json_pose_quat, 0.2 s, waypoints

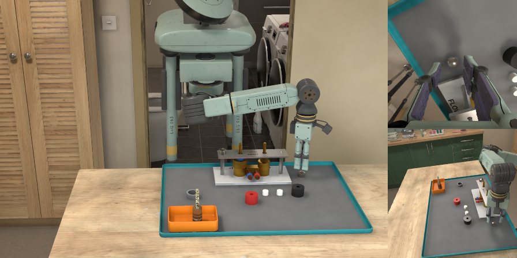R 622 303 60, 0 0 -100, 93 -37 0, 40. Base. Camera 2307 -104 879, -92 2 -38, 3 100 0
{"arm": {"position": [0.622, 0.303, 0.060], "rotation": [0.001, -0.828, -0.561, -0.001], "gripper": 0.040}, "base": [0.000, 0.000, 0.000]}

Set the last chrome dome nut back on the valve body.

{"arm": {"position": [0.622, 0.302, 0.049], "rotation": [0.002, -0.829, -0.560, -0.001]}}
